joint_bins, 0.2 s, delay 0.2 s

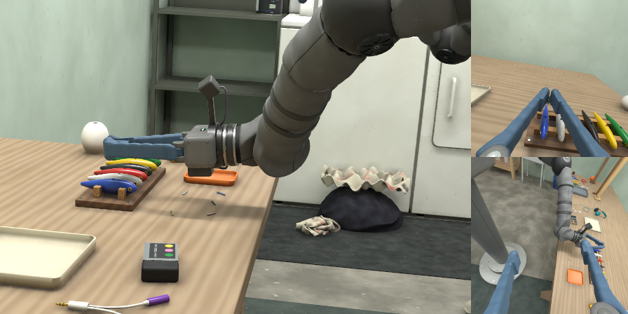R joints 21 50 4 122 -110 118 -105, 396 -222 308, 2 79 -61, 91 24 34, 124. L joints 72 4 -125 70 13 -88 -26, 730 -3 89, 99 -1 -10, -1 -100 0, 2. Camera 439 1130 362, 9 -97 -23, -99 -10 6

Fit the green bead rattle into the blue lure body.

128 128 128 128 128 128 128 255 125 127 127 124 125 129 130 1
